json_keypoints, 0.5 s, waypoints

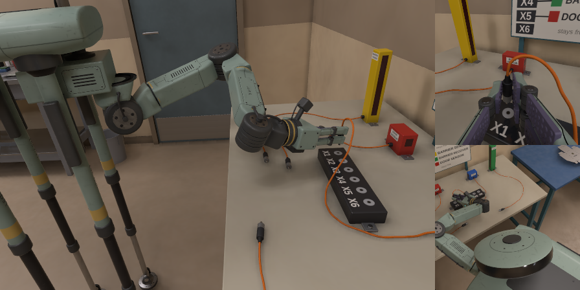R 770 -293 95, 96 11 -25, 11 -99 0, 14. Base. Camera 345 -847 437, 17 86 -48, 97 -24 -9
{"arm": {"points": [654.6, -306.0, 125.0, 768.1, -276.3, 94.6, 771.9, -309.7, 94.7]}, "base": [0.0, 0.0, 0.000]}

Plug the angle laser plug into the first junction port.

{"arm": {"points": [651.6, -307.9, 111.1, 765.7, -284.9, 80.6, 768.0, -305.2, 80.6]}}
